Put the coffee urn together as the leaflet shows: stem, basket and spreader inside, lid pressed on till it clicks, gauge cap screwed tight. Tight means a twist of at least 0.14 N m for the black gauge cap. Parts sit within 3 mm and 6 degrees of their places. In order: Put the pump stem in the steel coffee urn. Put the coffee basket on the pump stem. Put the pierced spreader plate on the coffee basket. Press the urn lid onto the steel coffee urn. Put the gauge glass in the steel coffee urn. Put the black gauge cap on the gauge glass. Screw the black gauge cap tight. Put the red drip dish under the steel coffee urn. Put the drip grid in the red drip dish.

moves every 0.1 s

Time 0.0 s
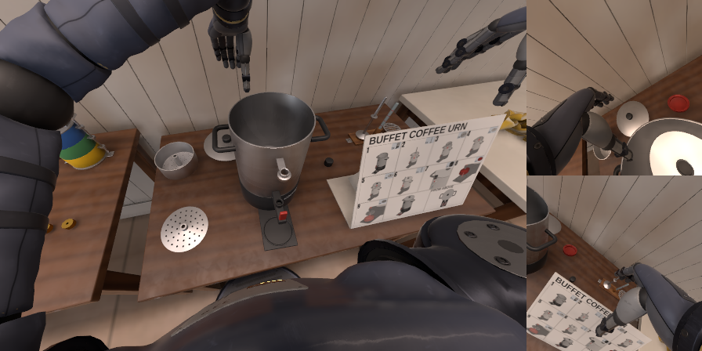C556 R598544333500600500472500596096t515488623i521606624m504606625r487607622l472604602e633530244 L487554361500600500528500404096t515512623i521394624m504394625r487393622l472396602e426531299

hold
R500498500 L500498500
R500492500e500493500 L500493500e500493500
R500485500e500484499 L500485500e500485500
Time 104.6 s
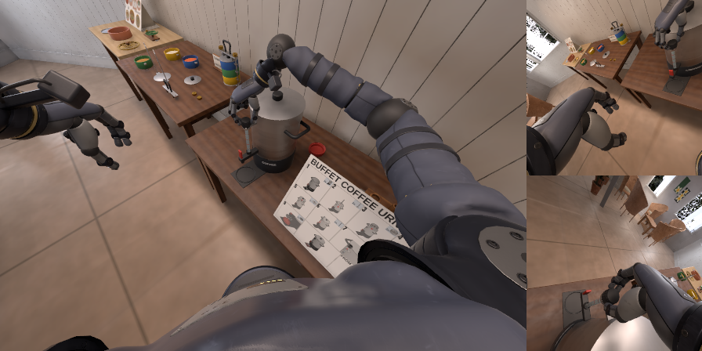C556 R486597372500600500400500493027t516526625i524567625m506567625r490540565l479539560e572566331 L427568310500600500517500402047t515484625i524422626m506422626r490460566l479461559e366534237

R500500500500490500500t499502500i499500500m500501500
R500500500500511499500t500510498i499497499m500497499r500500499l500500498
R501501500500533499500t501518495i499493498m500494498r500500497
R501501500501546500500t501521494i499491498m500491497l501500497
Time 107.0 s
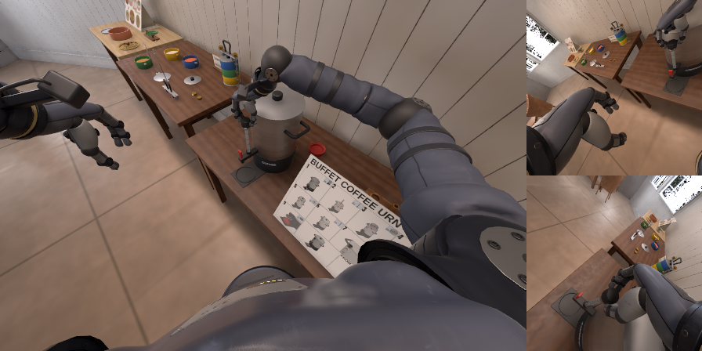C556 R486597372501600500421501561031t514523625i524570625m506569625r490541558l478540553e578565330 L427568310500600500517500401047t515484625i524422626m506422626r490460566l479461559e366534237

R500500501499452501500m501501500l501498503
R499500500500456501500t501506500i500495500m501496500r500500506l500500505
R500500500500463501500
R500499499500475501500t500506500i500495500m500496500
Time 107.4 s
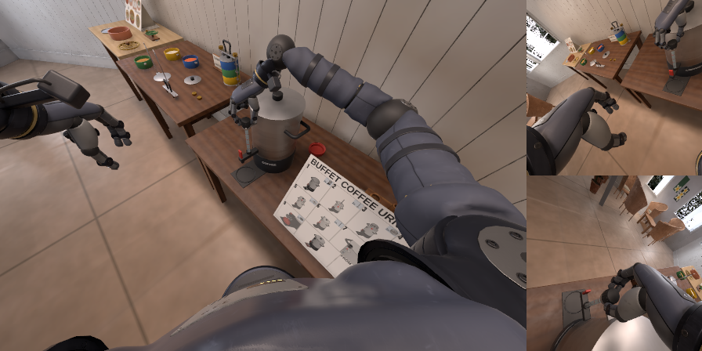C556 R486598372500600500400500494026t516526625i524567626m506567625r490540565l479539559e572566331 L427568310500600500517500402047t515484625i524422626m506422626r490460566l479461559e366534237

Rt499504499i499498500m500499500
R500500500500509500500t500511497i499495499m500496499r500500498l501500498
R500500500500531499500t501519494i499491497m500493497r500500497
R500500500500544499500t502521493i499490496m499491496l501500497e526494494
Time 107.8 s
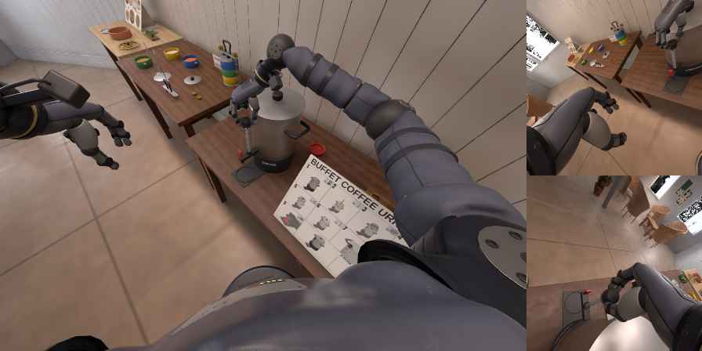C556 R486598372501600500400501505024t515528624i524566626m507566625r490540564l479539558e574566331 L427568310500600500517500401047t515484625i524422626m506422626r490460566l479461559e366534237

R500500500500548500500t502521494i498489497m499490497r500500497l501500497e520496495
R500500500500548501500r500500497
R499500500500549500500m500491497r500500497l500500498
R500500500500549500500r500500497l500500498
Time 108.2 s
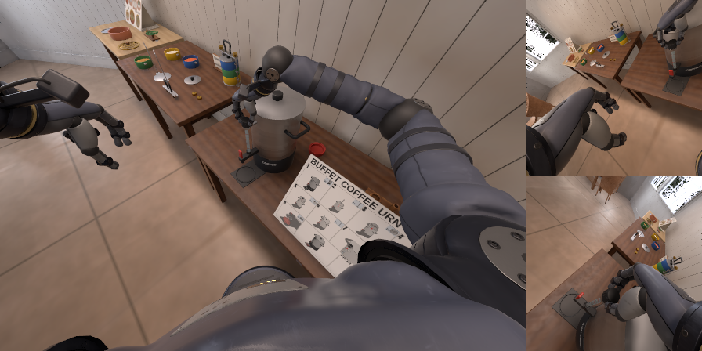C556 R486598372500600499427501568023t514528624i524566625m506566625r491540561l479539555e578564330 L427567310500600500517500401047t515484625i524422626m506422626r490460566l479461559e366534238

R500500501500552500500
R499500501500555500500t503518495i499491497m500492497l500500498
R499500501501542499500t501509498i499495499m500496499l500500499
R500500501501520499500t500501500i500501500m500501500r500500501l500500501
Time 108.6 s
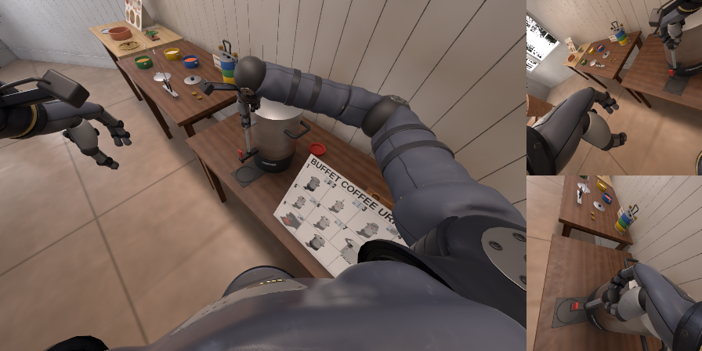C556 R486598372500600500489500599023t514527625i524565625m506566625r491540559l479539553e568565333 L427567310500600500517500402047t515484625i524422626m506422626r490460566l479461559e366533238

R500500501500493500500t501499500i500502500m500502500
R501500500499469500500t501498500i500504500m500503500
R501500500499455500500t501497499i500505500m500504500
R501500500500451500500i500503500e527499493
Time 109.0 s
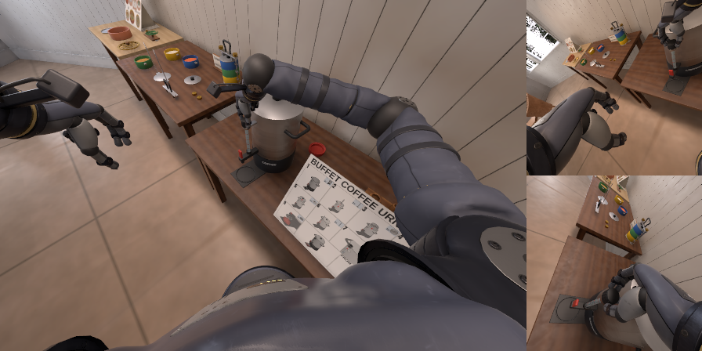C556 R486597372500600500457501590030t515524625i524569625m506569625r491540560l479539554e574565331 L427567310500600500517500401047t515484625i524422626m506422626r490460566l479461559e366534238

R500500500500451500500m500501500r500500501l500500501
R500500500500451501500r500500502l500500502
R500500500499452501500
R500499501499453501500r500500502l500500502
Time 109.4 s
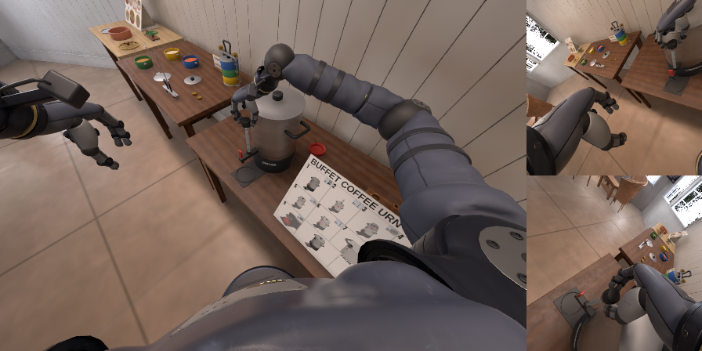C556 R486598372501600500409501541033t515523624i524571625m506570625r491540561l479539556e578565330 L427568310500600500517500401047t515484625i524422626m506422626r490460566l479461559e366534238

R499499501499455501500t500504500i500495500m500495500r499500505l500500504
R499500500500462501500
R499500499500473501500i500495500m500495500
Rt500500501i499500500m500497500
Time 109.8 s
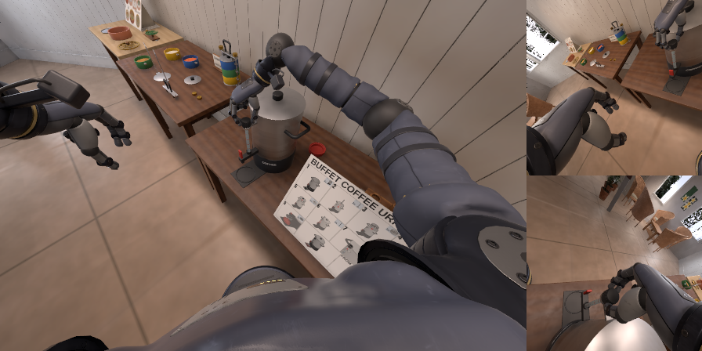C556 R486598372500600500401500487026t515525624i524567626m506566625r490540566l478539560e570566332 L427568310500600500517500402047t515484625i524422626m506422626r490460566l479461559e366534237

R501500500500507500500t501506499i499497499m500497499r500500499l501500499
R501500500500529500500t501514496i499493498m500495497r500500497l501500497
R501500500500543500500t501514496e527494494
R501500499500548500500m500494497r500500497l501500497e521495495
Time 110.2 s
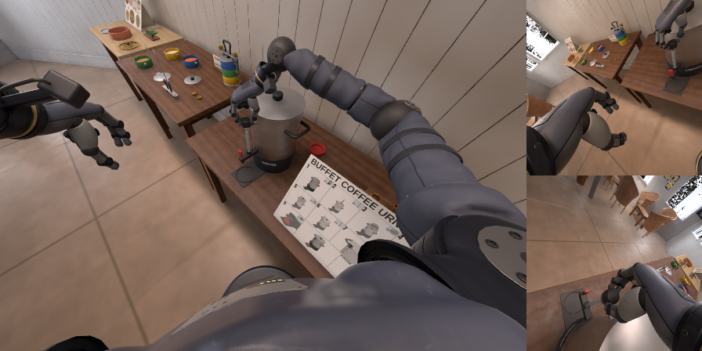C556 R486598372501600499402501520024t514527624i524566625m506565625r490540564l479539557e576566330 L427568310500600500517500401047t515484625i524422626m506422626r490460566l479461559e366534238

R500500499500548500500t502514496i499492497m500492497r500500497l501501497
R500500500500549500500t502516496i498490497
R500499500500551500500t503517495m499491497r500500497l500500498
R500499500501554500500r500501497l500500498
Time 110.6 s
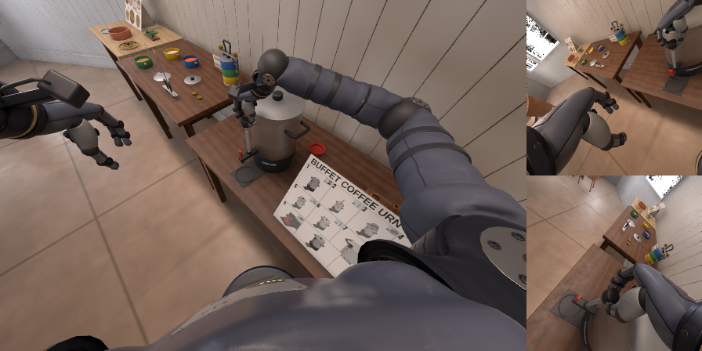C556 R486598372500600499440501580023t514528624i524566625m506565625r490540561l479540555e577564330 L427568310500600500517500401047t515484625i524422626m506422626r490460566l479461559e366534238

R500500500501556500500t503516495r500500498
R500499500500542500500t501508498i499496499m500496499r500500499
R500499500500520499500t499500500i501500500m501501500r500500502l500500501
R500499500500493499500t500499500i500502500m501502500r500500502
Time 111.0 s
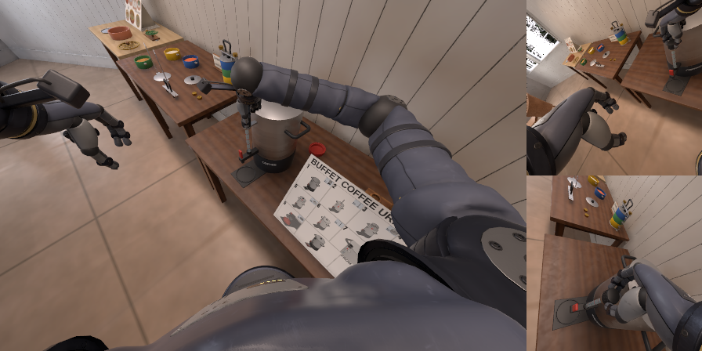C556 R486598372500600500493500600025t514526624i524566625m506565625r490540559l479540553e567565333 L427568310500600500517500402047t515484625i524422626m506422626r490460566l479461559e367534238

R500500500500469499500t500498500i500503500m500503500
R501500500499455500500
R501500500499451500500
R500500500500451501500m500501500r500500501l501500501
